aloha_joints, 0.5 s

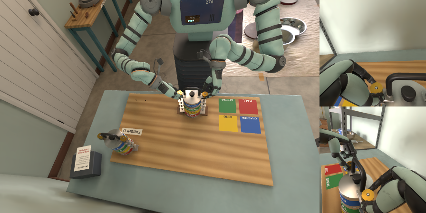R joints 46 46 -30 109 105 -79 47, 454 -75 182, -36 44 -82, 79 62 -1, 12, tips 12 21 104, 13 55 105, 5 36 62. L joints 44 28 -43 131 56 -130 153, 451 40 181, 29 -49 -82, -86 -51 0, 9, tips 13 -24 104, 13 -55 105, 6 -37 61. Torso joints 257. Base. Camera 835 16 775, -44 -25 -86, -17 97 -19
[0.775, 0.480, -0.751, 2.283, 0.975, -2.271, 2.671, 0.11, 0.013, -0.024, 0.104, 0.013, -0.055, 0.105, 0.006, -0.037, 0.061, 0.797, 0.803, -0.525, 1.894, 1.838, -1.371, 0.819, 0.15, 0.012, 0.021, 0.104, 0.013, 0.055, 0.105, 0.005, 0.036, 0.062, 0.257, 0.000, 0.000, 0.000]

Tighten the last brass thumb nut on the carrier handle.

[0.838, 0.823, -0.670, 2.048, 1.452, -1.233, 1.276, 0.00, 0.015, -0.047, 0.096, 0.017, -0.032, 0.095, 0.006, -0.037, 0.055, 0.701, 0.709, -0.619, 2.314, 1.031, -1.802, 2.188, 0.00, 0.016, 0.048, 0.095, 0.017, 0.030, 0.094, 0.005, 0.036, 0.057, 0.257, 0.000, 0.000, 0.000]
